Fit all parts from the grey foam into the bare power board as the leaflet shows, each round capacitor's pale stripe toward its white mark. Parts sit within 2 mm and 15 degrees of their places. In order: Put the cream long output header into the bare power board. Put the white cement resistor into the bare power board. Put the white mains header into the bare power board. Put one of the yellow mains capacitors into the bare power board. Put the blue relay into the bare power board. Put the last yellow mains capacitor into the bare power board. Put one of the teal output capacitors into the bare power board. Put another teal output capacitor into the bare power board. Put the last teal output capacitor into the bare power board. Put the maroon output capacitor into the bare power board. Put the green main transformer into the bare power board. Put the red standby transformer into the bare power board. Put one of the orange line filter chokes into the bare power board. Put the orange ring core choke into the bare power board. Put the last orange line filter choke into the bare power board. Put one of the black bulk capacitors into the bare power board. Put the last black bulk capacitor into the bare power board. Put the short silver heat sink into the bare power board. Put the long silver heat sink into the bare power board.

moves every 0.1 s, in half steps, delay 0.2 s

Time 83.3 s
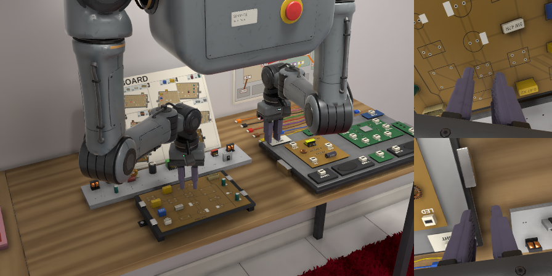C529 R544688589500600500411500454022e564622503 L474697540501600500400501497025e446623457

L399500517500470500500
L399500517500472500500
L399500517500472502500
L401500517500476502500
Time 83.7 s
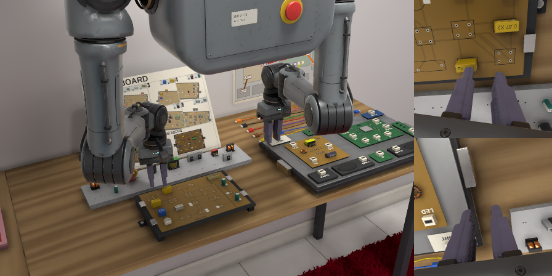C529 R544688589500600500411500454022e564622503 L455697543501600500403501477025e447623456

L405500517500480500500
L417504515500484500500e479498530
L445514510500490502500
L470518505
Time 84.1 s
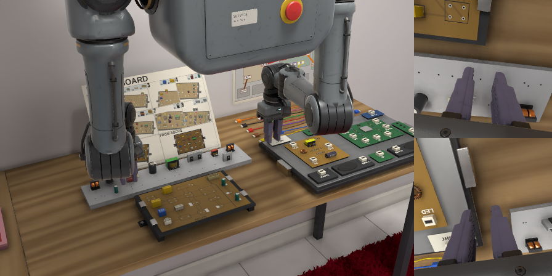C529 R544688589500600500411500454022e565622503 L430698548501600500410501457025e445623463

L490512499500498500500
hold
hold
hold
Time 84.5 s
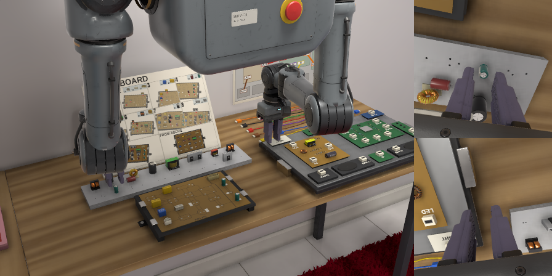C529 R544688589500600500411500454022e565622503 L424700548500600500411500454025e443622465

L500520500500502500500
L500538500
L500534498500502500500
L500522500
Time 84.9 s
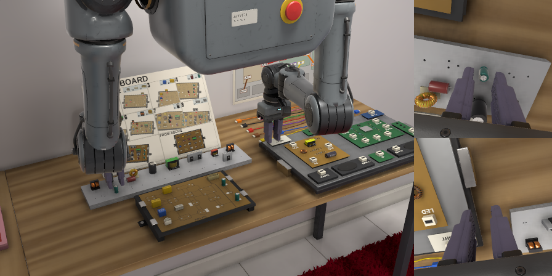C529 R544688589500600500411500454022e565622503 L425705548500600500411500455025e441622465

L500512500
hold
hold
L500500500500500500475
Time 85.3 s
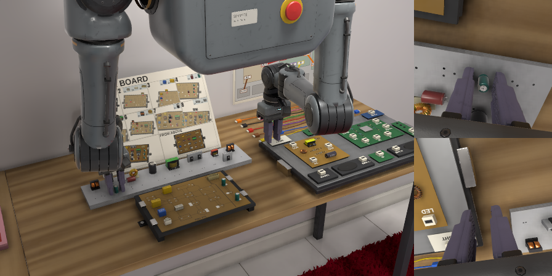C529 R544688589500600500411500454022e565622503 L425708548500600500410500456025e440622466

hold
hold
hold
hold
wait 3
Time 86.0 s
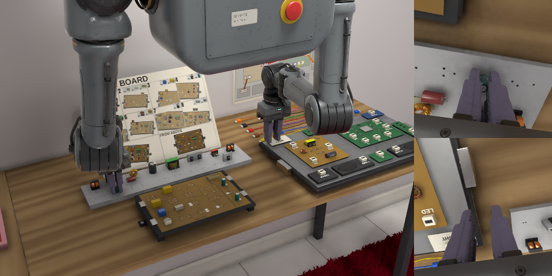C529 R544688589500600500411500454022e565622503 L425708548500600500410500456011e440622466

L500486500
L504470500500502500500
L524454497500512500500
L548444497500526500500
L574458496498554500500
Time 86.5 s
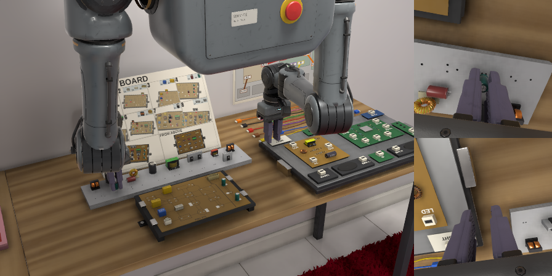C529 R544688589500600500411500454022e565622503 L427701548500600501409500459011e442622464

L592478496498580500500
L596492495500594500500
L592498494500600500500
L584500495500600500500
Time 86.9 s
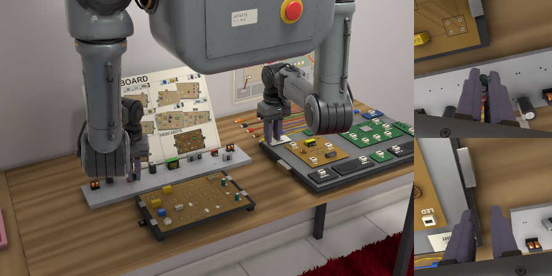C529 R544688589500600500411500454022e565622503 L445695547500600500401500513011e444623462

L578500495500600498500
L578500495498600498500
L578500495498600500500
L576500498500600500500
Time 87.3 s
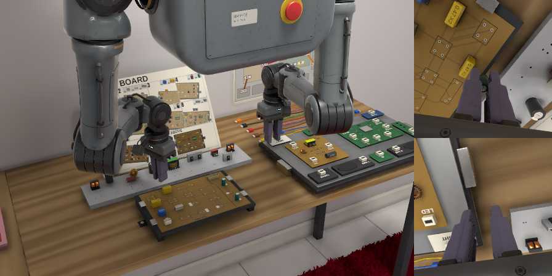C529 R544688589500600500411500454022e565622503 L461695546500600500431500572011e441622465

L574500496500600498500
L576500496500600498500
L580500495500600498500
L586500495500598500500
